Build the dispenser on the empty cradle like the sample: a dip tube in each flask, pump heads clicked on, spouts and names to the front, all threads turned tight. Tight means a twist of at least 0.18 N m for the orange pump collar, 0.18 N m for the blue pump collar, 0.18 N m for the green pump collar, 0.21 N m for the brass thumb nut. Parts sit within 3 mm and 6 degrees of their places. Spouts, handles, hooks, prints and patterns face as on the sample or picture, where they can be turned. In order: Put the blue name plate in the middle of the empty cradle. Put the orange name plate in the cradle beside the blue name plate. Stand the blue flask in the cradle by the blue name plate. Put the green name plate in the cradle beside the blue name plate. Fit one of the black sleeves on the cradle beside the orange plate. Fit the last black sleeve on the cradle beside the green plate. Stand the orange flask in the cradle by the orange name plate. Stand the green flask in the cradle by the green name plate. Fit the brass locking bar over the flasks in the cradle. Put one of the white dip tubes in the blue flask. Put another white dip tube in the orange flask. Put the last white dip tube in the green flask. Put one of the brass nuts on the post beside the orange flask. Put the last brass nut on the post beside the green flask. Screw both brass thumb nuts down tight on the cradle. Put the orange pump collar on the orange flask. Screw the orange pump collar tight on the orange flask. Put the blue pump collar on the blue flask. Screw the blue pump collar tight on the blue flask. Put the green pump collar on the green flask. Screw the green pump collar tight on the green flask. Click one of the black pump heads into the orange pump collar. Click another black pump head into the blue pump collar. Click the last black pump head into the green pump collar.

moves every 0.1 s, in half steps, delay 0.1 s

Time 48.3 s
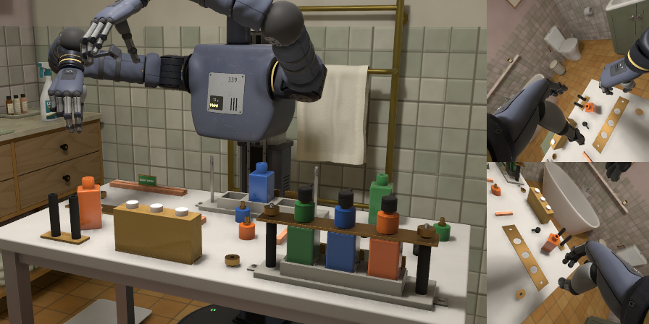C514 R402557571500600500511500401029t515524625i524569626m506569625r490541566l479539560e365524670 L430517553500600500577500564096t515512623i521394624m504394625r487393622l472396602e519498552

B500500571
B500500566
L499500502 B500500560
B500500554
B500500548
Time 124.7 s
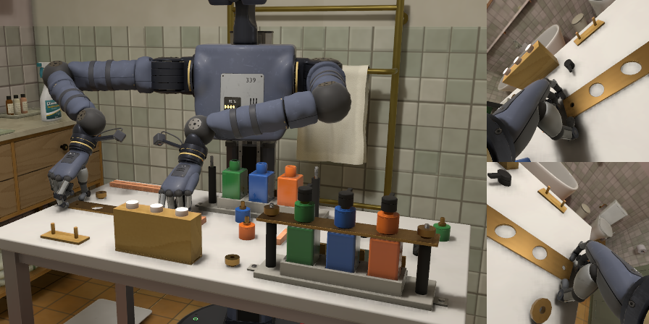C514 R394608575500600500460500408026t516518607i517575608m506544568r490542560l478540555e362536663 L459608546500600500540500592027t516482607i516424608m506456568r490459561l478460555e548541561

R502492501t500510497i501490496m500501498r500500498l500501498 L502490501
R500488500 L502488501t501490497i502510496m500500498r500499498l500499498
R500486500t501511497i502488496m501500498r500501498 L500488500
R500486500 L500488500t500489497i501511496m500499498
R502488501t501513496i502487495m500500498l500501499 L502488501
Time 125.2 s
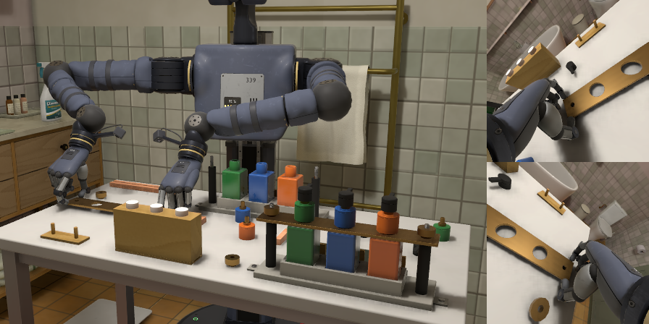C514 R394605575500600500460500408026t516518607i516576608m506545565r490542558l478541553e362536664 L459606546500600500540500592026t516481607i517424608m506456566r490458558l478459553e548540560

R502492501 L500492503t500488496i501513495m500499498r500499499l501500499
R500494500 L499494502
L500496500
hold
Rm500500499r499500499l501500499 Lt501487496m500500499r499500499l500499499
hold
R502500501
R500500503
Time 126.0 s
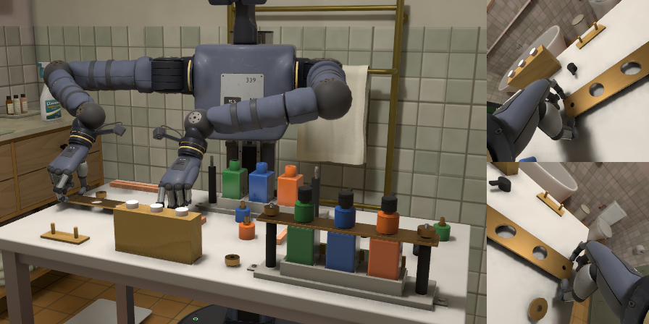C514 R394604575500600499460499408026t516518607i516576608m506545563r490543556l478542551e362536665 L459604546500600500540500592027t516481607i516424608m506455563r490457557l478458551e548539560

R500500503500502500500
L503498500
hold
hold
R504482498 L504484498e501482498
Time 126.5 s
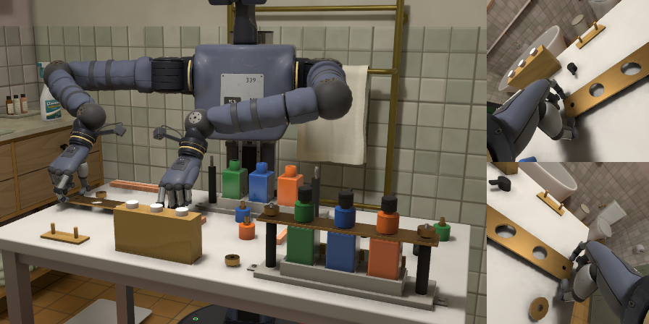C514 R394604575500600499460499408026t516518607i516576608m506545563r490543556l478542551e362536665 L459604546500600500540500592027t516481607i516424608m506455563r490457556l478458551e549539560

R509466495e499496494 L511468493
R524452483e499488473 L527452483
R541444472e499480448 L542444470
R556448463e503478430 L557450461
R563452461e506472420 L564452459
